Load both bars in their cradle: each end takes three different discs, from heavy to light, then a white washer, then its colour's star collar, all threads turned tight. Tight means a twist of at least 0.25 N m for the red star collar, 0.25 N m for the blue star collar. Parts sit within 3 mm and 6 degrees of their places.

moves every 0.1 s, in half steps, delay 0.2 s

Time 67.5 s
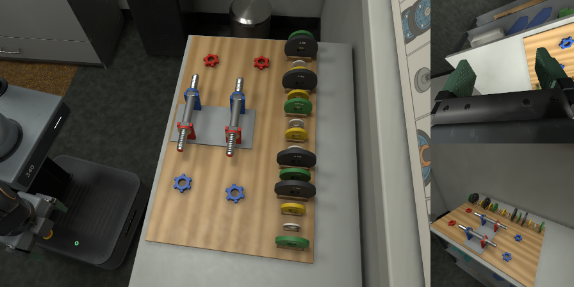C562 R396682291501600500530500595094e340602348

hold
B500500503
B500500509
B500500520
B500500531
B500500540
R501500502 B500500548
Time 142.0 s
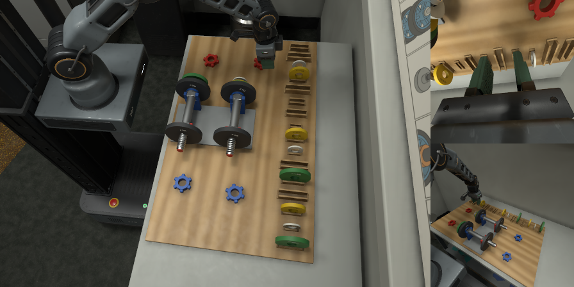C562 R528724435515599498516500599034e453631423

R571544507500500494500
R544544501500500492500
R525544499498498491500
R513532500500498492500
R506524500499500496500
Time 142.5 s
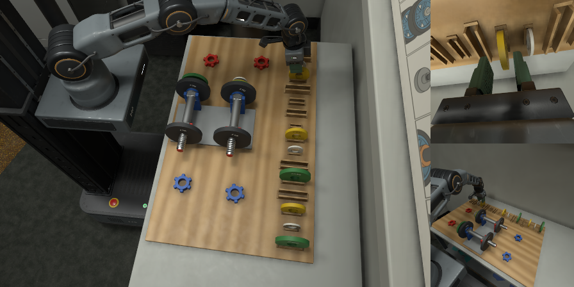C562 R552736438520598497516500599034e464658424

hold
hold
R500500500
hold
R500500500500500500466
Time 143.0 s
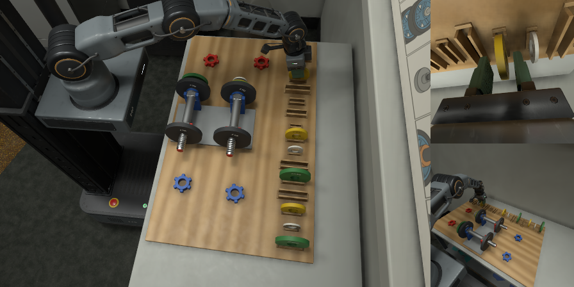C562 R554741437523597496516500599034e465662424

hold
hold
hold
hold
hold
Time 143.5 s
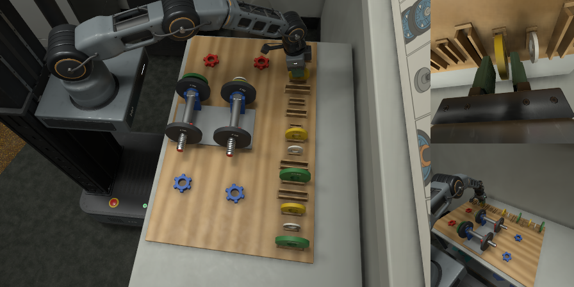C562 R554741437523597496516500599022e465662424

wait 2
R501498498
R501490498
R499478498501500502500
R492464500500500506500
R480458498502500509500
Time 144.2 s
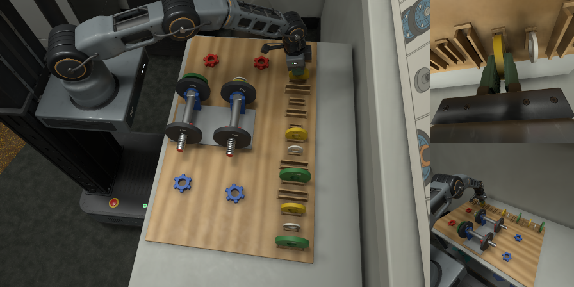C562 R554741438523597497516500599010e465662424

R446462498501500511500
R413468499502500513500
R385476499502500515500
R375482498502500515500
R370488496502500513500
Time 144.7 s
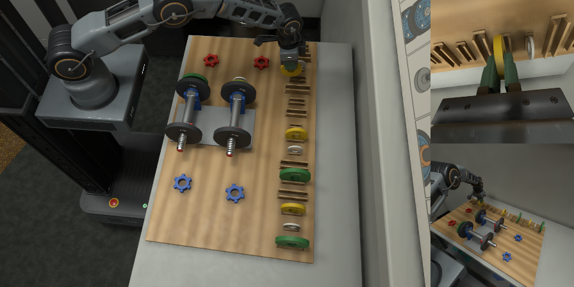C562 R547733437517599498516499599010e461647424

R368490496503500511500
R366492495501500511500
R368492496502500509500
R368494496500500506500
R372494495500500506500
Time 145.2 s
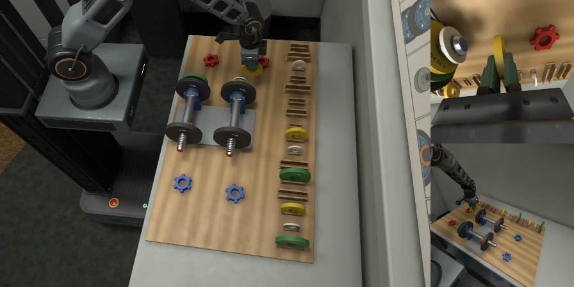C562 R511729436505600500516499599010e446623423

R380496495
R390496496501500504500
R411498496
R432500496
R455504497
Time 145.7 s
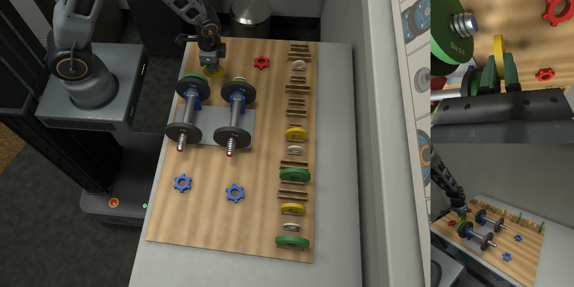C562 R482728436502600500516499599010e431610422

R470504497
R484502497
hold
hold
hold
